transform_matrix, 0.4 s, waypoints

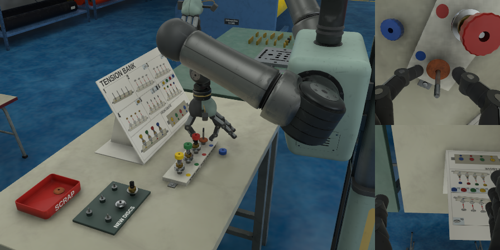R 528 -400 304, 0 0 -100, 0 100 0, 126, tips 0 -75 145, 23 74 147, 0 74 147, -23 74 147. L 404 -115 42, -4 0 -100, 96 29 -4, 37, tips 0 28 145, 23 -102 129, 0 -26 147, -23 -103 129. Base. Camera 89 1028 701, 27 -84 -46, -95 -30 -1
right matrix: -1.000 0.000 -0.003 0.528 0.000 1.000 0.002 -0.400 0.003 0.002 -1.000 0.304; gripper: 0.126; thumb: 0.000 -0.075 0.145; index: 0.023 0.074 0.147; middle: 0.000 0.074 0.147; ring: -0.023 0.074 0.147
left matrix: -0.290 0.956 -0.036 0.404 0.957 0.290 -0.004 -0.115 0.006 -0.036 -0.999 0.042; gripper: 0.037; thumb: 0.000 0.028 0.145; index: 0.023 -0.102 0.129; middle: 0.000 -0.026 0.147; ring: -0.023 -0.103 0.129
base: 0.000 0.000 0.000

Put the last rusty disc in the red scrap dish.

right matrix: -1.000 -0.001 -0.001 0.528 -0.001 1.000 0.001 -0.400 0.001 0.001 -1.000 0.304
left matrix: -0.286 0.957 -0.035 0.405 0.958 0.286 -0.002 -0.114 0.008 -0.034 -0.999 0.038; gripper: 0.012; thumb: 0.000 0.019 0.145; index: 0.023 -0.103 0.129; middle: 0.000 -0.018 0.147; ring: -0.023 -0.103 0.128
